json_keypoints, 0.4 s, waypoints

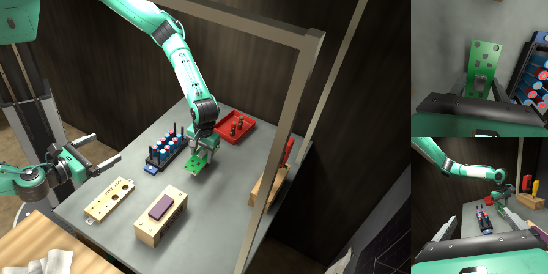R 393 213 233, -39 91 -11, 92 39 0, 110. L 398 534 69, 0 0 -100, -84 -55 0, 57. Camera 1068 178 903, -63 34 -70, 43 90 6
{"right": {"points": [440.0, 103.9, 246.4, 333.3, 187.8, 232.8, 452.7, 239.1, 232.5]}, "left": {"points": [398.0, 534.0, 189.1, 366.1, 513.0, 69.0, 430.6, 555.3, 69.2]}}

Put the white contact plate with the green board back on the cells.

{"right": {"points": [439.7, 103.6, 246.4, 333.0, 187.6, 232.7, 452.5, 238.8, 232.6]}, "left": {"points": [322.2, 472.1, 251.5, 293.3, 453.4, 131.8, 349.5, 490.3, 131.3]}}
